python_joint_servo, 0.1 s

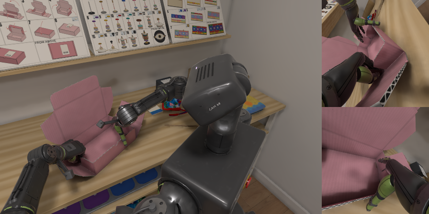R joints 89 23 -93 107 50 -100 108, 503 -71 804, 5 -1 -100, 90 -44 5, 96, tips 6 -24 117, 24 128 112, 3 151 104, -18 138 104, -31 106 102. L joints 74 48 -79 92 104 -46 -61, 546 129 781, 35 -12 -93, -3 99 -14, 0, tips 13 -41 124, 20 -54 126, 5 -54 125, -12 -56 121, -33 -80 111. Torso joints 263. Base. Camera -79 387 1466, 49 -66 -57, -80 -61 2
right.servo_j([1.548, 0.403, -1.631, 1.865, 0.866, -1.737, 1.888])
right.gripper.move(0.096)
right.move_thumb(0.006, -0.024, 0.117)
right.move_index(0.024, 0.128, 0.112)
right.move_middle(0.003, 0.151, 0.104)
right.move_ring(-0.018, 0.138, 0.104)
right.move_little(-0.031, 0.106, 0.102)
left.servo_j([1.285, 0.834, -1.372, 1.601, 1.813, -0.803, -1.072])
left.gripper.move(0.000)
left.move_thumb(0.013, -0.041, 0.124)
left.move_index(0.020, -0.054, 0.126)
left.move_middle(0.005, -0.054, 0.125)
left.move_ring(-0.012, -0.056, 0.121)
left.move_little(-0.033, -0.080, 0.111)
torso.move(0.263)
base.move(0.000, 0.000, 0.000)

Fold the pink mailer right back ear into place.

right.servo_j([1.545, 0.416, -1.602, 1.842, 0.919, -1.718, 1.854])
right.move_thumb(0.007, -0.024, 0.118)
right.move_index(0.024, 0.127, 0.113)
right.move_middle(0.002, 0.147, 0.109)
right.move_ring(-0.018, 0.137, 0.106)
right.move_little(-0.031, 0.107, 0.100)
left.servo_j([1.285, 0.834, -1.372, 1.601, 1.814, -0.803, -1.071])
left.move_thumb(0.017, -0.058, 0.116)
left.move_index(0.020, -0.045, 0.123)
left.move_middle(0.004, -0.049, 0.123)
left.move_ring(-0.013, -0.054, 0.121)
